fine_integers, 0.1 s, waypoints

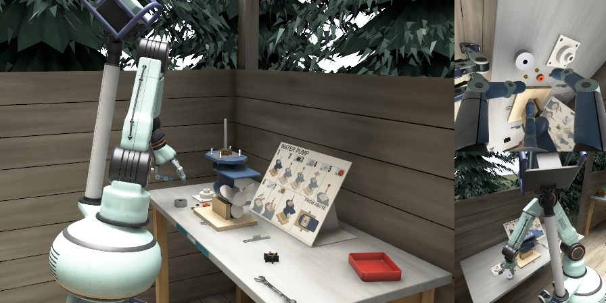R 237 328 836, 40 -7 -91, 89 -23 41, 59, tips 0 -17 133, 41 24 148, -42 24 148. Base. Camera -430 -1376 1313, 46 87 -20, 88 -47 0
23670,32827,83625,22076,17246,3970,5926,0,-1667,13252,4136,2433,14780,-4184,2402,14768,0,0,0

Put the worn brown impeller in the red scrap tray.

27515,25132,97625,26870,8486,1373,6027,0,-1666,13252,4184,2445,14759,-4226,2421,14747,-20,9,0
